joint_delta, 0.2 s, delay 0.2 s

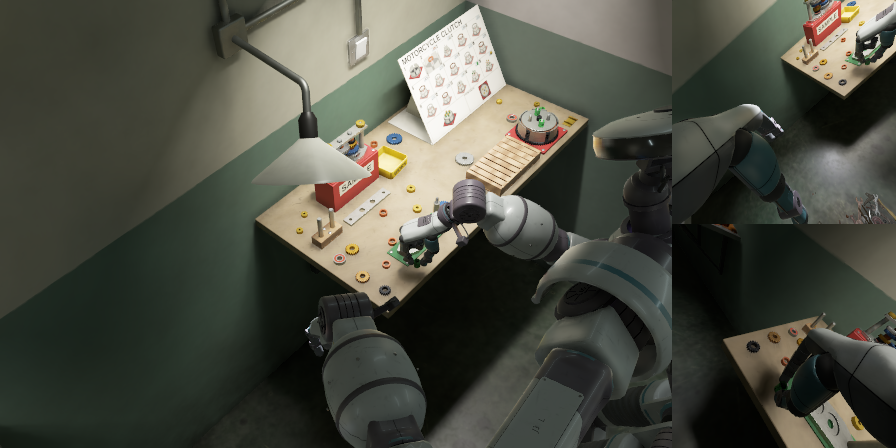R joints 38 13 -30 122 15 -89 10, 593 13 46, 0 1 -100, 88 48 1, 2, tips 21 41 153, 24 74 155, 9 54 80. L joints 69 105 -53 134 84 -58 26, 443 450 234, -25 4 -97, -95 17 25, 119, tips 22 14 152, 30 -130 154, 6 -130 154. Torso joints 477. Base. Camera -94 939 1428, 50 -47 -73, -73 -68 -6

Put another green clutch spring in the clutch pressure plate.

R460540561634493401556498t502509498i501492498m500502499 L500499500499500499500500 B500500500
